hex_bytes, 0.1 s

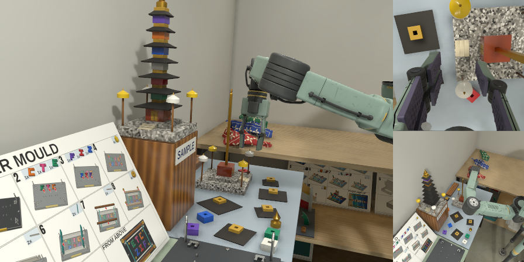R 193 280 1149, -8 98 -17, -94 -1 35, 45. Base. Camera 427, 1 21 98, 100 -5 0

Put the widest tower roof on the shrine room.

91A7CD8287C38688E2AA9800800800
